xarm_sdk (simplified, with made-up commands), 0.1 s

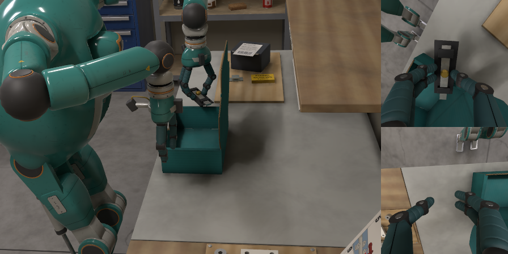R 366 -330 944, -1 0 -100, 0 100 0, 40, tips 0 -29 145, 12 28 146, -12 28 147. L 400 49 913, 0 1 -100, 86 52 0, 25, tips 0 20 146, 12 -22 147, -12 -22 147. Base. Camera 587 -1386 1602, -13 86 -49, 99 12 -6
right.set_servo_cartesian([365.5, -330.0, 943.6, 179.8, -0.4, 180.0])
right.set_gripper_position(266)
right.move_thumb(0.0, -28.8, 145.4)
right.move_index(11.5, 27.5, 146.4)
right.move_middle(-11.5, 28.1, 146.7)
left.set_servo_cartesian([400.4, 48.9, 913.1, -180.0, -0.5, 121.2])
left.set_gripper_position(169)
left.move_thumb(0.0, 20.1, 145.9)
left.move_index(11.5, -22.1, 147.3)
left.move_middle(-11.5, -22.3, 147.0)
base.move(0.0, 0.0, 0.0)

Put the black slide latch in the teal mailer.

right.set_servo_cartesian([365.4, -330.2, 943.2, 179.8, -0.4, 180.0])
right.set_gripper_position(264)
right.move_thumb(0.0, -28.3, 145.3)
right.move_index(11.5, 27.0, 146.2)
right.move_middle(-11.5, 27.9, 146.6)
left.set_servo_cartesian([404.0, -14.6, 915.1, -179.8, 0.0, 108.7])
left.set_gripper_position(71)
left.move_thumb(0.0, -4.9, 134.1)
left.move_index(11.5, -1.3, 140.0)
left.move_middle(-11.5, -3.4, 140.1)
